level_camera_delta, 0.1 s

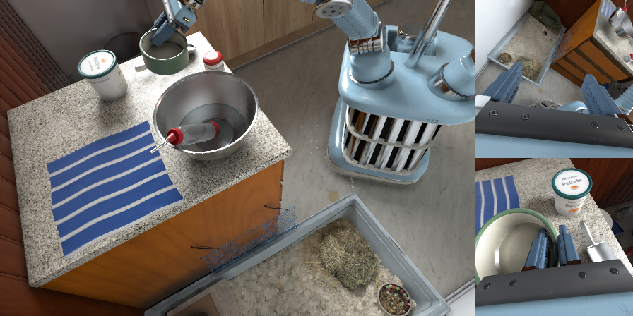R -263 481 678, -78 60 -17, -29 -12 95, 18. L 765 445 479, -75 56 -36, -62 -39 68, 94. Camera 1402, -8 85 51, 100 10 0

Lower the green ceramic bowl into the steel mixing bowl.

R517482466514489508482 L500500500500500500500
